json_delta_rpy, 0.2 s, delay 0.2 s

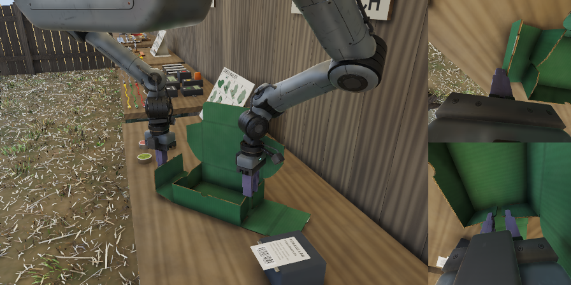R 340 -117 79, -2 0 -100, 100 -7 -2, 26. L 335 205 89, 0 0 -100, -5 -100 0, 0. Base. Camera -461 -436 611, 80 44 -40, 48 -88 -2

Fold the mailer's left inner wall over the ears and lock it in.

{"right": {"grip": 0.29}, "left": {"position": {"x": -0.2, "y": -12.7, "z": 10.2}, "rotation": {"roll": -0.1, "pitch": 0.1, "yaw": -0.1}, "grip": 0.59}}
